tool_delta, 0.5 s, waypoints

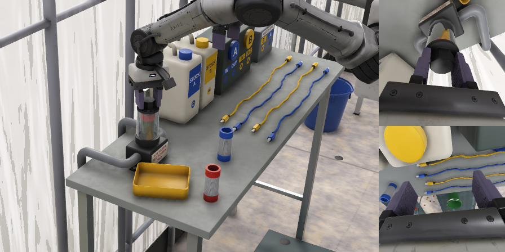R 152 719 1820, 0 100 0, 47 0 88, 94. L -67 766 1476, 0 100 0, -92 0 -38, 36. Camera 948, 3 49 87, 100 -5 0

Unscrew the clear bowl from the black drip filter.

R500501500 L500500500500500462514
